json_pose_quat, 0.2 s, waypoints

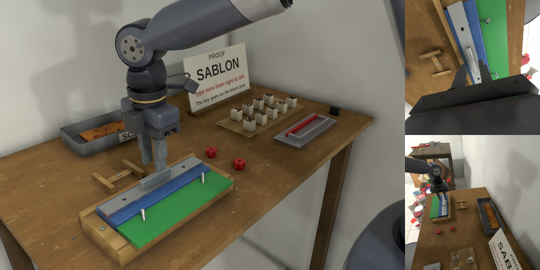R 510 254 105, 0 -1 -100, -100 -4 0, 30. Base. Camera 44 571 455, 64 -61 -47, -69 -72 -1
{"arm": {"position": [0.510, 0.254, 0.105], "rotation": [0.003, 0.721, -0.692, 0.001], "gripper": 0.030}, "base": [0.000, 0.000, 0.000]}

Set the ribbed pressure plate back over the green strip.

{"arm": {"position": [0.510, 0.253, 0.079], "rotation": [0.001, 0.721, -0.693, 0.002], "gripper": 0.022}}
